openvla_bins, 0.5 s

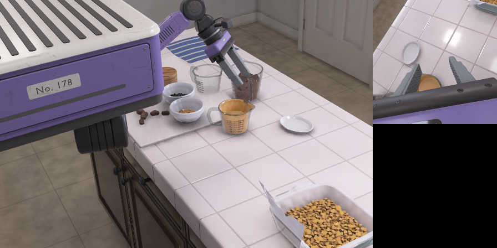R 173 -147 1688, 59 77 25, -38 53 -76, 62. Camera 996, -7 -85 -51

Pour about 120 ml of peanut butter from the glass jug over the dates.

69 135 198 120 91 105 132
